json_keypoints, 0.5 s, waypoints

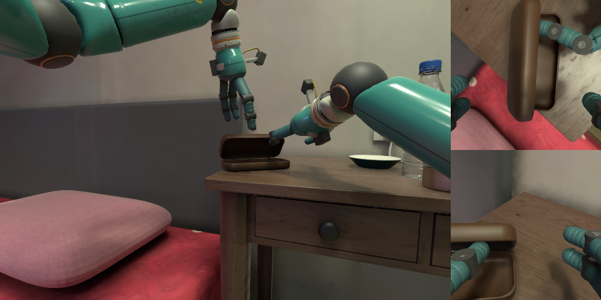R 747 86 831, 82 45 -34, 52 -84 14, 69, tips 0 -44 145, 12 43 146, -12 43 146. L 684 193 877, 31 -9 -95, -77 -61 -19, 108, tips 0 63 145, 12 -62 147, -12 -62 147. Camera 170 33 853, 93 36 -9, 36 -93 0
{"right": {"points": [647.9, 31.2, 870.9, 723.7, 123.4, 824.4, 770.2, 48.0, 836.6], "thumb": [0.0, -43.8, 145.1], "index": [11.5, 42.8, 146.4], "middle": [-11.5, 42.8, 146.4]}, "left": {"points": [647.3, 204.2, 990.7, 635.0, 153.8, 865.1, 733.2, 231.9, 889.1], "thumb": [0.0, 63.0, 145.1], "index": [11.5, -62.3, 146.8], "middle": [-11.5, -61.5, 146.6]}}

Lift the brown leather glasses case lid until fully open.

{"right": {"points": [664.5, 43.7, 882.2, 740.1, 136.0, 835.7, 786.8, 60.2, 848.0], "thumb": [0.0, -43.8, 145.0], "index": [11.5, 43.2, 146.4], "middle": [-11.5, 43.2, 146.4]}, "left": {"points": [566.8, 242.8, 996.8, 592.5, 191.2, 873.6, 677.9, 272.1, 924.0], "thumb": [0.0, 62.6, 145.0], "index": [11.5, -62.5, 146.8], "middle": [-11.5, -62.7, 146.5]}}
